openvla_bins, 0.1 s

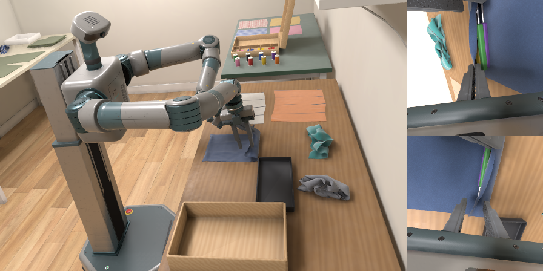R 175 37 1578, 29 84 46, 94 -18 -28, 38. L 210 -24 1685, 85 50 15, -50 69 52, 3. Base. Camera 895, -13 -86 -50

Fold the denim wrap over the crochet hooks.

128 129 129 129 122 137 76 128 128 128 128 128 128 10 128 128 128
